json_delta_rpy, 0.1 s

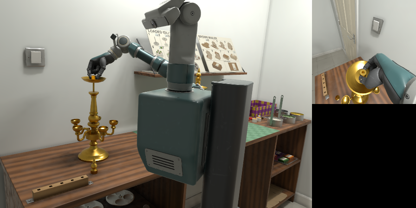R 610 -254 400, -15 50 -85, 95 31 1, 7, tips 15 32 123, 15 63 124, 6 45 62, -10 43 56, -22 41 51. Base. Camera -235 632 534, 48 -85 -21, -86 -50 5

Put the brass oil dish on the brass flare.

{"arm": {"position": {"x": 0.1, "y": -0.2, "z": -7.9}, "grip": 0.00}}
